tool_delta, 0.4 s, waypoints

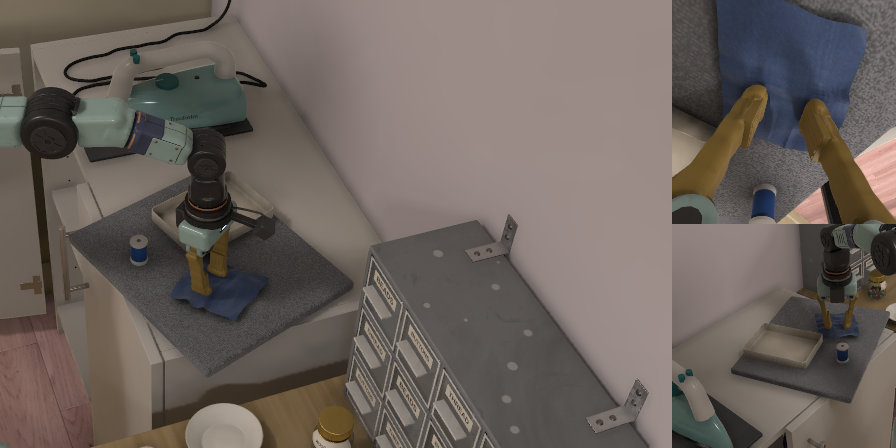R -58 1190 1143, 5 100 -3, -45 0 -89, 28. Camera 1233, 7 68 73, 99 -11 0

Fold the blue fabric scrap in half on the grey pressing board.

R499500510500500500500
